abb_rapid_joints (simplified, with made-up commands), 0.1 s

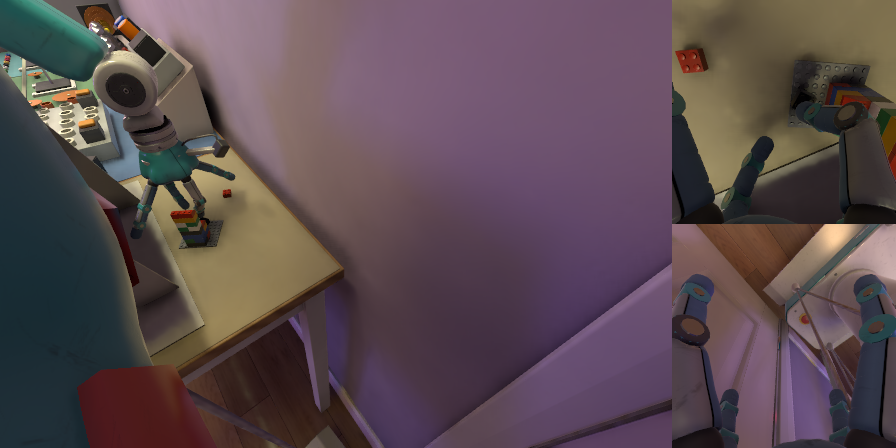R joints 11 39 -86 97 -164 60 172, 122 -222 671, -1 0 -100, 0 100 0, 126, tips 0 -73 123, 72 0 123, 0 72 123, -72 0 123. L joints -11 85 -38 104 73 -43 120, 207 529 835, 1 -7 -100, 20 -98 7, 31, tips 0 22 123, 96 0 108, 0 -22 123, -96 0 108. Torso joints 590. Base. Head 47 45. Camera 131 60 1187, 48 52 -71, 73 -68 0
T_ROB_R: MoveAbsJ [11.3,38.8,-86.0,97.4,-164.0,60.0,171.9], v10, fine, tool0;
T_ROB_R: g_MoveTo 126.1;
T_ROB_R: Set_thumb [0.0,-72.6,123.2];
T_ROB_R: Set_index [72.4,0.0,123.3];
T_ROB_R: Set_middle [0.0,72.4,123.3];
T_ROB_R: Set_ring [-72.4,0.0,123.3];
T_ROB_L: MoveAbsJ [-11.0,84.7,-38.4,104.5,72.5,-43.1,119.9], v10, fine, tool0;
T_ROB_L: g_MoveTo 30.5;
T_ROB_L: Set_thumb [0.0,22.1,123.1];
T_ROB_L: Set_index [96.3,0.0,108.2];
T_ROB_L: Set_middle [0.0,-21.8,122.9];
T_ROB_L: Set_ring [-96.4,0.0,108.4];
Set_torso [590.2];
Set_base [0.0,0.0,0.0];
Set_head [47.0,45.0];

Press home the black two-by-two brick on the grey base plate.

T_ROB_R: MoveAbsJ [11.3,38.8,-86.0,97.5,-164.0,60.1,171.9], v10, fine, tool0;
T_ROB_R: Set_index [72.3,0.0,123.3];
T_ROB_R: Set_ring [-72.3,0.0,123.3];
T_ROB_L: MoveAbsJ [-9.8,84.9,-40.2,104.6,72.1,-42.5,120.8], v80, fine, tool0;
T_ROB_L: g_MoveTo 30.6;
T_ROB_L: Set_thumb [0.0,23.0,122.7];
T_ROB_L: Set_index [96.4,0.0,108.5];
T_ROB_L: Set_middle [0.0,-21.2,123.8];
T_ROB_L: Set_ring [-95.7,0.0,109.1];
Set_base [0.1,0.0,0.0];
Set_head [46.9,44.9];
